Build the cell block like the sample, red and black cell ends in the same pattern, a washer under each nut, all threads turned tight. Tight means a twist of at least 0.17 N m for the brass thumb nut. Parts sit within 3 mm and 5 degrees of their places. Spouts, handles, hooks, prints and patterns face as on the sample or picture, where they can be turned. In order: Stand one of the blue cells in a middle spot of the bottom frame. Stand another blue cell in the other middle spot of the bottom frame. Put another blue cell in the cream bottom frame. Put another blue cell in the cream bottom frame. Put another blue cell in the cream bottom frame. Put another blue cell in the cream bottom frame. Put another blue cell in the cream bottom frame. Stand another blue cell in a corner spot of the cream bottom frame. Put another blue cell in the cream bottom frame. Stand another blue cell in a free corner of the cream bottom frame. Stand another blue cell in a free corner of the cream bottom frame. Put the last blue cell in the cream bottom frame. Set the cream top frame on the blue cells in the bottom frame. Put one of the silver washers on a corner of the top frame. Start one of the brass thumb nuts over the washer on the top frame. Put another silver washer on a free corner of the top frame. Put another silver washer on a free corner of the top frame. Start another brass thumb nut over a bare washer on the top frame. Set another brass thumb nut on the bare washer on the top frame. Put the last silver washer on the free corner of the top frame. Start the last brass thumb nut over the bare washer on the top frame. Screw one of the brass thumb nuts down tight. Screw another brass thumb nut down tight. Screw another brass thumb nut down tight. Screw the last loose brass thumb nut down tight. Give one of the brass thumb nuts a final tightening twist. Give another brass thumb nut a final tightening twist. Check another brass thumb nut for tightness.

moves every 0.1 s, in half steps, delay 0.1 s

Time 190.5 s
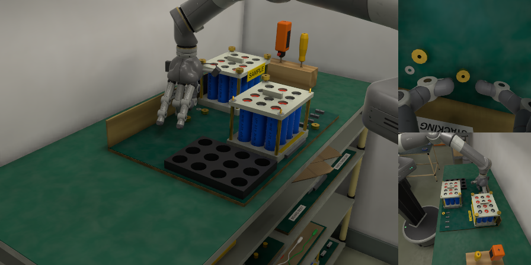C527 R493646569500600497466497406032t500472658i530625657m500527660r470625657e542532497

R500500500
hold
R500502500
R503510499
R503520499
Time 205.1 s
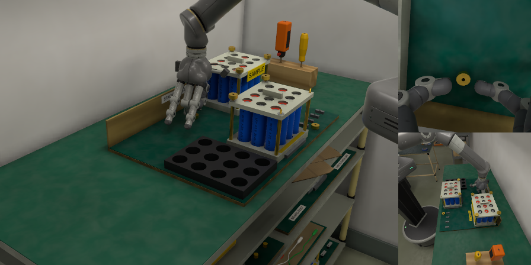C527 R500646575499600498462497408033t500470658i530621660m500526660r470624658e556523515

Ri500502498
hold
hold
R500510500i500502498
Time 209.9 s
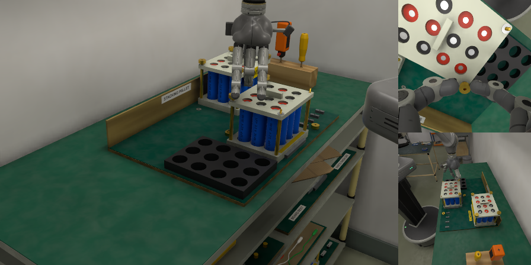C527 R532606533499600498477498403026t500474658i530624657m500524660r470624658e583469485

R462508536500576500500t500497500
R463508539502576501500e453528497
R463510539503576499500
R460510537503576499500
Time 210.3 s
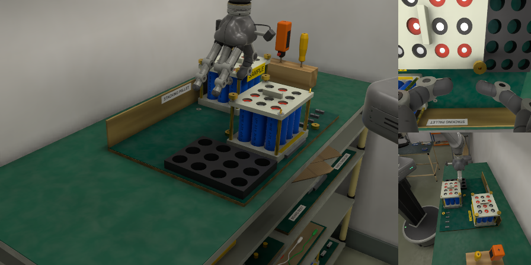C527 R524607541499600499427499432034t500470658i530624657m500527660r470624657e572475485

R462510536500576500500
R464508537500576500500
R465508535502572501500
R467508532502564501500e460540497
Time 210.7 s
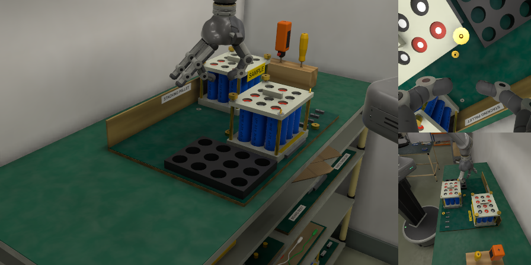C527 R515610549500600499401500483034t500470658i530624657m500528660r470624657e563483486

R476506525500550500500e467534497
R484504516500534500500e481522500
R490502508500518500500
hold
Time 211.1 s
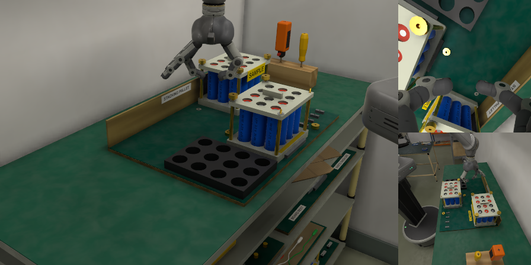C527 R510611554500600499402500518034t500470658i530624657m500528660r470624657e558489486

hold
hold
R507512500495490501500t500507499m500495500
R512530500487482502500
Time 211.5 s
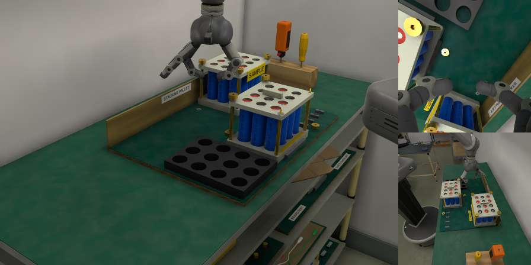C527 R511612554500600498401500516033t500471658i530624657m500527660r470625657e558490487

R521554501478470501500t500506500m500495500
R526572499471458501500m500495500
R529582499465452500500t500502500m500495500
R530586497463450496500t500502500
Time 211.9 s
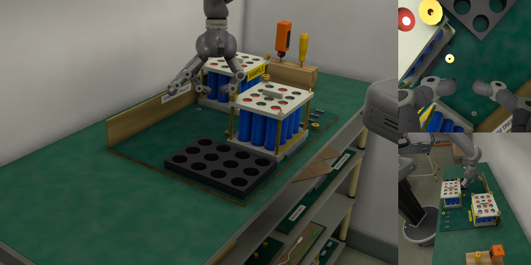C527 R516626553504597478401501486021t500476658i530624657m500521660r470625657e559500503

R528584496466452491500t500503500
R524576495471458490500t500500499m500498499
R516554496479470492500t500502498i500496504m500494497r500497503
R513534498487482495500t500500499i500500501m500499499r500500499
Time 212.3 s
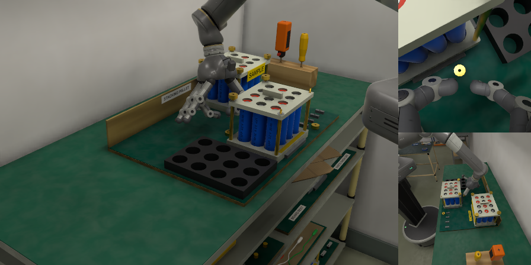C527 R521641552518590461409500458017t500478658i530624657m500518660r470624657e557518514

R507516500492492498500t500503499i500497503m500496499r500498502
R503506499498498499500t500500501i500501498m500501501r500501499
Rt500501501m500502502r500502499
Ri500503497m500503502
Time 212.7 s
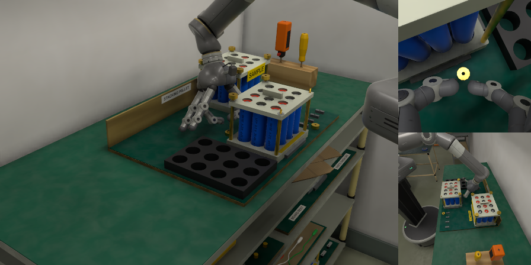C527 R522644552522588459412500453013t500479657i530621661m500516659r470624658e557526517

R500500500500500500500
R503504495e494500494
R507510488
R509516485i500505496
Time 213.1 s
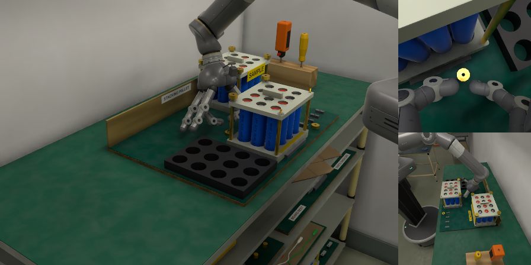C527 R523645550522588459412500453015t500479658i530621660m500517660r470625657e556526516

R510516487
R508514491i500503497
R503510495
hold
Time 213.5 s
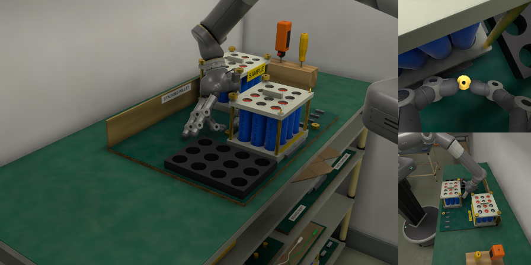C527 R525648548522588459412500453015t500479658i530625657m500518660r470625657e556526515

hold
Rm500496500
Rm500495500
Rm500495500
Rm500495500
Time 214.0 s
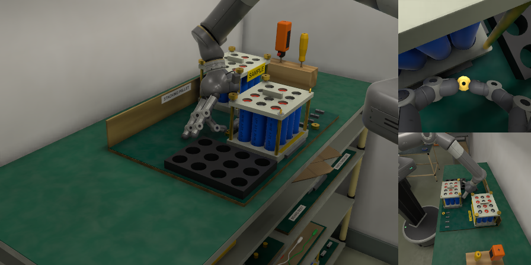C527 R524649548522588459412500453011t500479658i530625657m500514660r470625657e556526515

Rm500495500
Rm500495500
Rt500502499i500499501m500498498r500499501
Rt500505498i500494505m500496497r500495504
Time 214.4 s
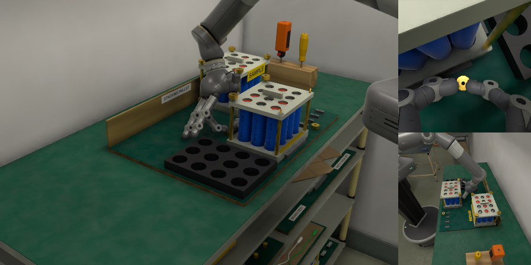C527 R524648548522588459412500453009t500479658i530625657m500511661r470625657e556526515

Rt500506497i500493506m500494495r500493506
Ri500493506r500493506
Rt500505498i500492506m500494497r500492506
Ri500492506
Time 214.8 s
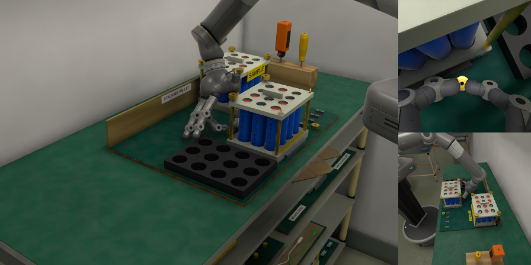C527 R524648548522588459412500453006t500481658i530619662m500510659r470622659e556525515

Ri500492506r500492506
Rt500505498i500492505m500493497r500492506
Ri500492505
R502502501
R494502506i500492505m500493496r500492506
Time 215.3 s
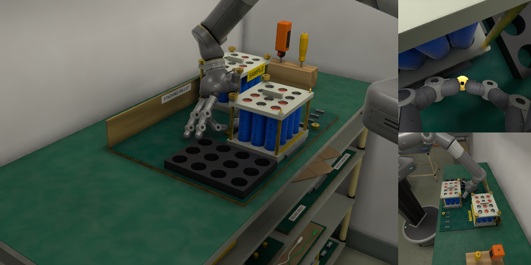C527 R524648548521588458412499453005t500481658i530611667m500510660r470619662e556525516

R487502511
R474502517502508497500i500492505r500492506
R464504521502518497500i500492505r500492505
R460506520502524497500i500492504r500492505
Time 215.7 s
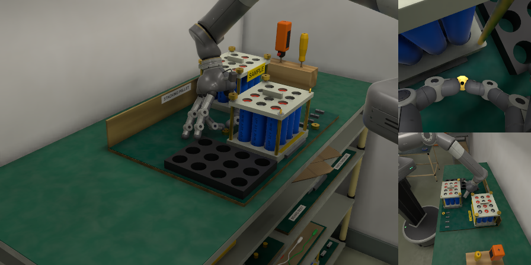C527 R521648550520588458412498453005t500481658i530606671m500510660r470613666e556528516

R458506519503526495500r500492505
R457508518501528494500i500496502r500492505
R457510518502528492500i500496502r500492505
R465512516502526492500r500492504
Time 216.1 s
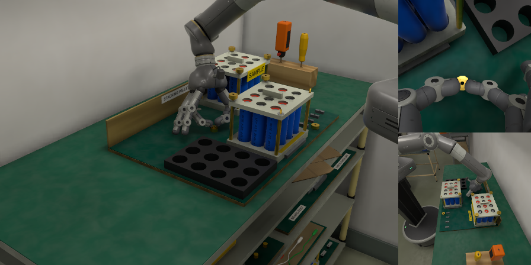C527 R511647553511588454405496468005t500481658i530598675m500510660r470603672e556537519

R474512512502522489500t500504498i500498501m500495497r500496502
R485514510503518488500t500501499i500501499m500498499r500501499
R496514507503512488500t500499500i500502499m500501500r500504498
Rt500498500m500502500
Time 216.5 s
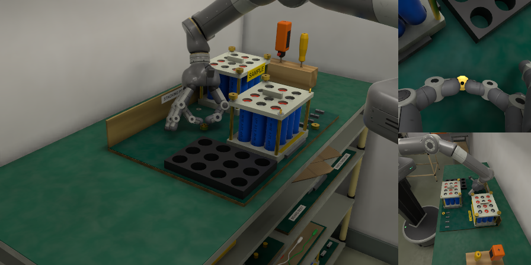C527 R506647555506588454403495477006t500481658i530596676m500510660r470601674e557539520

Rt500496500m500504500r500502499
R500512504t500495500m500505500
Rt500488501i500513492m500514500r500510494
Rt500492500i500517490m500513500r500515490
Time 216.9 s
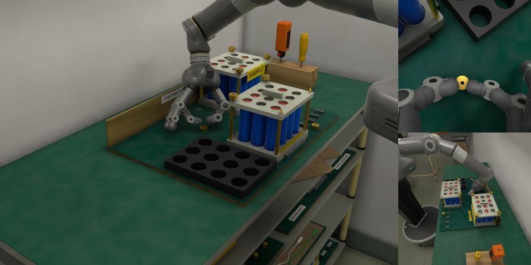C527 R506647555506588454403495477013t500478658i530597675m500514660r470601673e557539520

Rt500495500i500516490r500516489
Ri500514490r500516489
Ri500512491r500520483
Rr500521482
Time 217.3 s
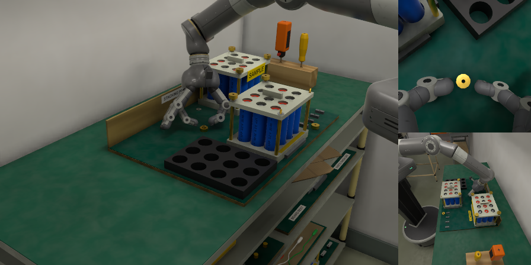C527 R506648556508588454402498479031t500471658i530616663m500526660r470616664e556541520

Ri500506495r500511490
R500494500507502500500r500499501
R501488498515502502500r500494506
R500486496526502506500r500494506
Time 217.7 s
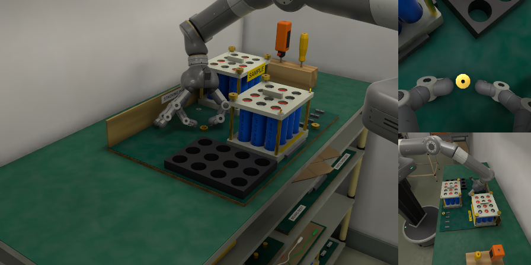C527 R506648556508590457402500480032t500471658i530624657m500526660r470629652e555536518

R500492496534504509500e477398440
R502492497539504509500e471408420
R502494497545504510500e464418400
R502496497551506512500e459430380
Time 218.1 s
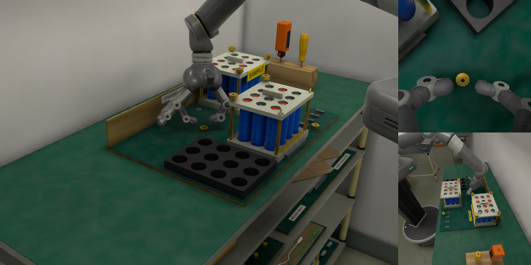C527 R506646555501598481401498483032t500471658i530625657m500526660r470625657e549516502

R504494498548506510500
R504494498536504505500
R502498501521502503500
hold
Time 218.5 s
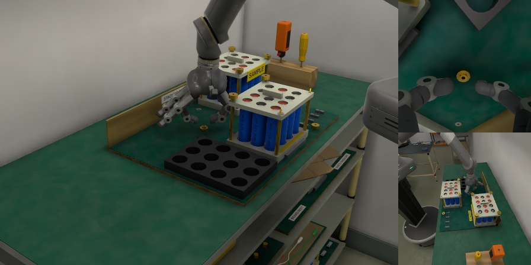C527 R506645556495599511401496486032t500471658i530625657m500526660r470625657e545507486

hold
hold
hold
R499510497
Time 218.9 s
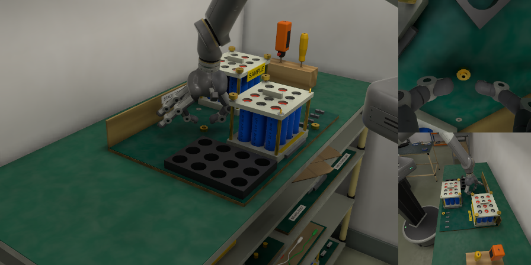C527 R506645556494599513401496486032t500471658i530625657m500526660r470625657e545507486

R500522496
R502526497
R501522498t500505500m500496500
R500514500m500495500
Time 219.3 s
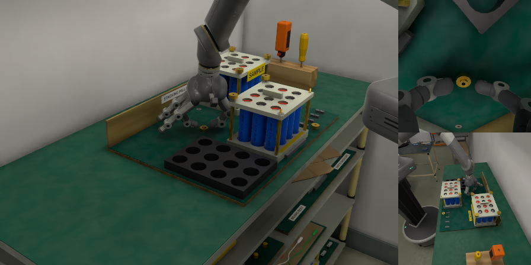C527 R506650555494599513401496486031t500472658i530625657m500526660r470625657e544510487

R500508500t500505500m500495500
Rt500504500m500495500
Rt500498500m500495500
Rm500495500
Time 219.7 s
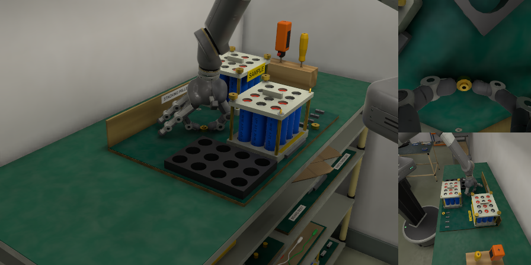C527 R506651555494599513401496486021t500476658i530625657m500520661r470625657e544511487

Rt500500499i500499501m500498499r500499501
Rt500503498i500495505m500497497r500495505
Rt500505498i500493506m500496497r500493506
Ri500493506r500493506
Rt500505499i500492506m500494498r500492506
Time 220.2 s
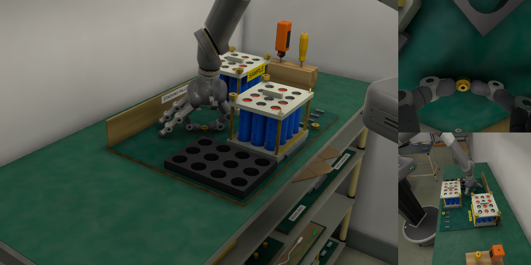C527 R506651555494599513401496486019t500476657i530620661m500518659r470620661e544511487

Ri500492506r500492506
Ri500492506r500492506
R502498501i500492506r500492505
R502490501t500503499m500495498r500494504
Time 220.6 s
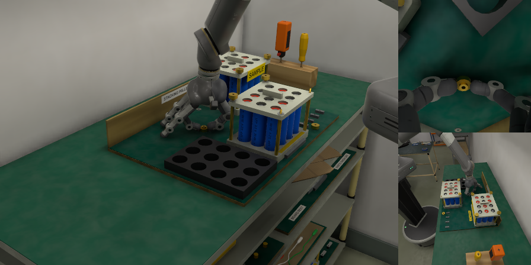C527 R506651555494599513401496486018t500477658i530616664m500518660r470611668e544511487

R502478501i500493505r500498501
R500460500i500496503r500498501
R500444500r500499500
R500428500
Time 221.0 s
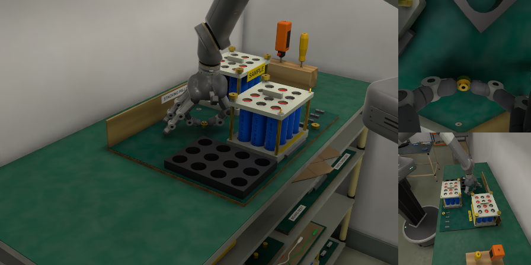C527 R506645555494599513401496486018t500477658i530610669m500518660r470606671e546505485

R503416499498500499500i500502499e518454474
R507406500492502498500
R514406499483506497500i500503497
R530418504468512495500
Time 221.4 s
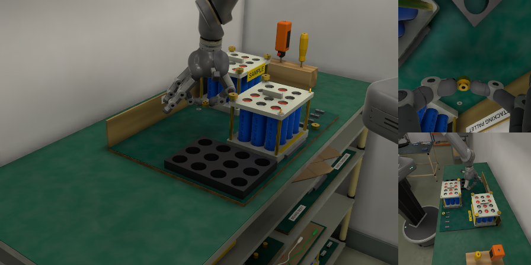C527 R507626555495599510401496487018t500477658i530611668m500518660r470606671e552494482

R545434503452518495500
R552452506440520495500
R558472504434522498500
R563488503430524500500e539558619
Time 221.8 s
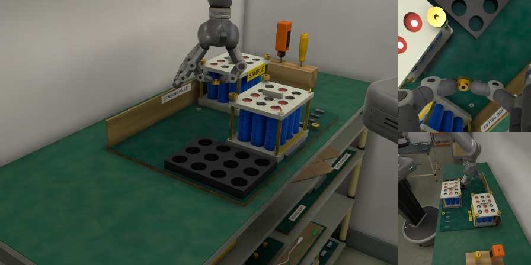C527 R517613554497597475400497501018t500477658i530608670m500518660r470606671e560496500

R566498502427524505500e547574624
R567506500427526510500
R567510500430526512500
R561512499436522513500
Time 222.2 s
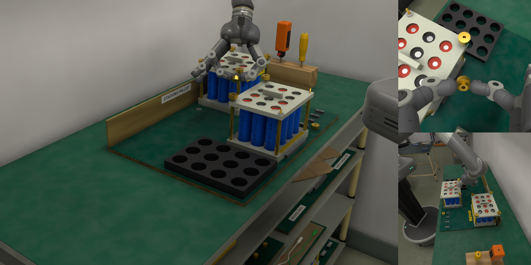C527 R531612553484571432402499521018t500477658i530608670m500518660r470606671e572511525

R549514499448518513500
R538514499459514510500
R524514498473510507500
R514514499485506505500
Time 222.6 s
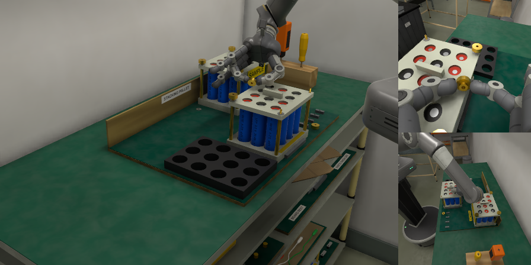C527 R541613553470542414406500533018t500477658i530608670m500518660r470606671e584524538

R505508499493504503500
hold
hold
hold
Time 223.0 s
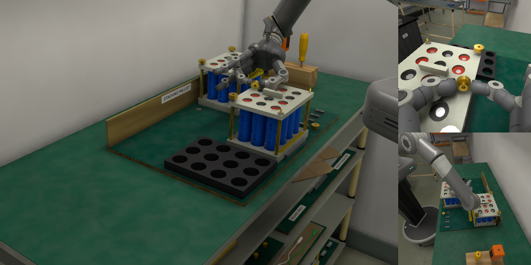C527 R541615553467538413406500535018t500477658i530608670m500518660r470606671e586526539

R501502498t500502499i500506496m500496499r500501500
Rt500501500i500502499m500499500r500501500
Rt500499500i500499500m500501500r500499500
Rt500498500i500498501m500502500r500499500
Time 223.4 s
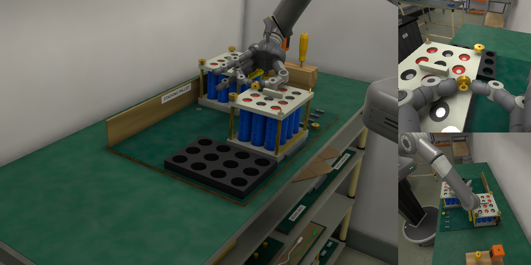C527 R542615552467538413406500535019t500476658i530609670m500519660r470607671e586526539

Rt500496500i500499501m500503500
Rt500495500i500497502m500504500
R500500500t500494500i500508495m500507500r500509494
Rt500497500i500512491r500513492
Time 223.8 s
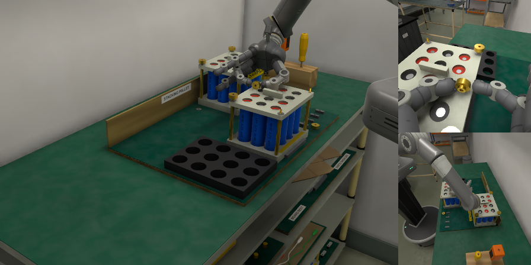C527 R542615552467538413406500535028t500472658i530608670m500523660r470607670e586526539

Ri500514489r500515490
Ri500509492r500511492
Ri500509492r500506495
Ri500509492
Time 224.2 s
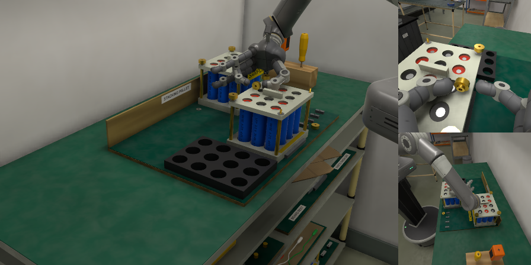C527 R542615552467538413406500535034t500470658i530617663m500527660r470622659e586526539

Ri500507494r500502498
Ri500503497
Ri500504496r500501499
Rr500503497
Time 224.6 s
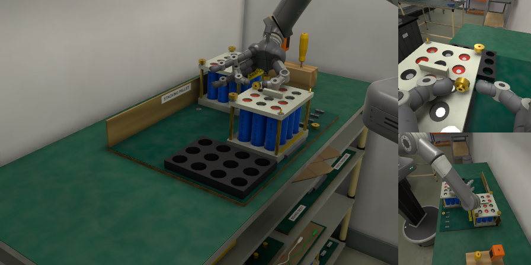C527 R542615552467538413406500535034t500470658i530620661m500527660r470622659e586526539

Ri500503497
R501500498501500498500i500503497
R501500491513500494500
R498498485530504488500i500503497e454424449
R497496486548506482500i500503497e435396417
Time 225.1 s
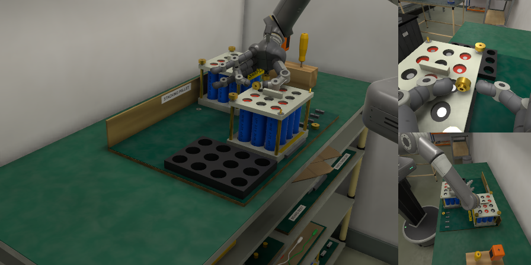C527 R542615551468544416407500536034t500470658i530619662m500527660r470622659e581518534

R499498495558508476500
R500498500562508474500i500506494
R502498501561508471500
R500498500559504472500
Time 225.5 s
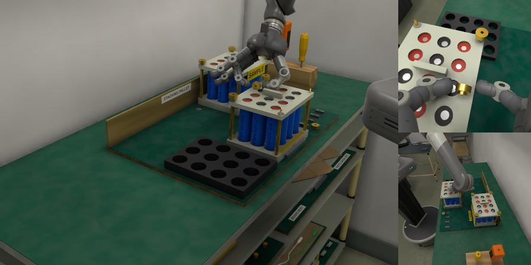C527 R542616551475579445409500542034t500470658i530618663m500527660r470622659e568496510

R500498500559500472500
R500500500557498471500e474446384
R501500498557498471500e490450396
R500500500557498471500e491462402
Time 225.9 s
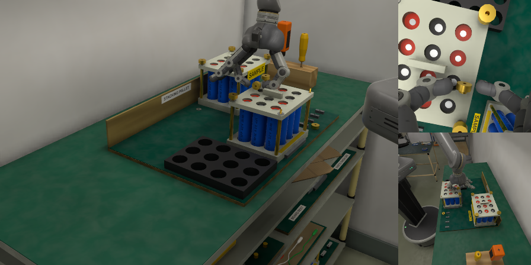C527 R542616552490597478410500544034t500470658i530619662m500527660r470622659e563487491

R498500499556498473500e480480400
R497500498556498473500e465502395
R497502498553498473500e451526387
R497502498553498473500e439552380
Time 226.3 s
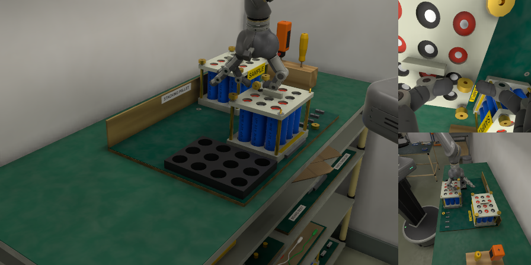C527 R543616553509598519410500544034t500470658i530619662m500527660r470622659e559481470

R498502499548498475500
R497502501541498478500t500501500m500499500r500502498
R499502502528498484500t500505500m500495500
R500504500514498492500
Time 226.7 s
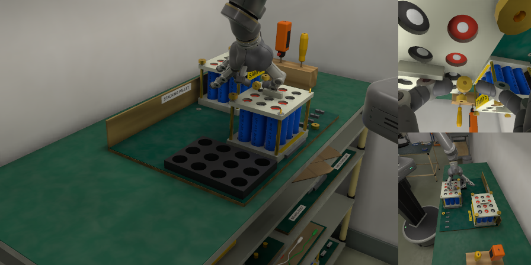C527 R543616553525581553410500544033t500471658i530619662m500527660r470622660e545498442

Rm500495500r500503497
Rt500503500m500495500
Rt500503500m500495500
R498502499t500503500m500495500
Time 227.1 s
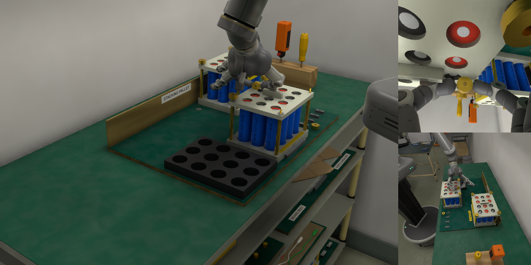C527 R543616553527579556410500543022t500475658i530619662m500521660r470621660e545500440

Rt500500499m500499500
Rt500501498i500505496m500496497r500503497
Rt500504497i500501499m500492495r500499501
Rt500506497i500496503m500489494r500495504
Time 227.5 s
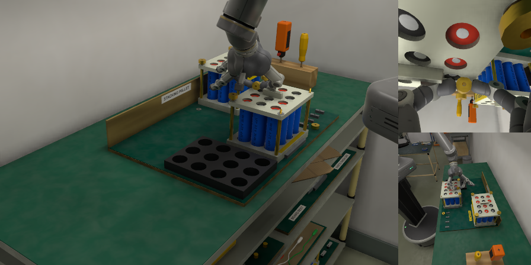C527 R543616553527579556410500543020t500476657i530620661m500519660r470621661e544500440

Ri500492506r500492506
R500496500t500507498i500493505m500490496r500492506
R500492500i500496502r500492506
R502492501491500504500t500507497i500499500m500490496r500492505
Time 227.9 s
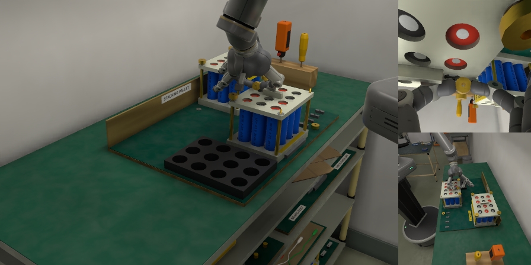C527 R543616553527579556410500543017t500477657i530608670m500517659r470613667e545500440

R502494501478498510500r500494504
R501496505465498516500r500498501
R501496505455498520500i500505497m500489495r500497502e565422622
R501496505452496522500e563444617
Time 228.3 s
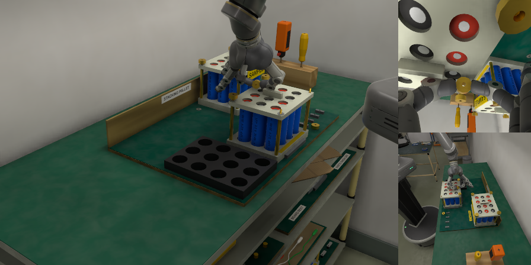C527 R543615553519590540409501542017t500477657i530603674m500518659r470606671e555485460

R501498503448496525500e555466612
R501498503445496526500e541488608
R500498504445496526500e526510601
R498500503445496523500e515528600
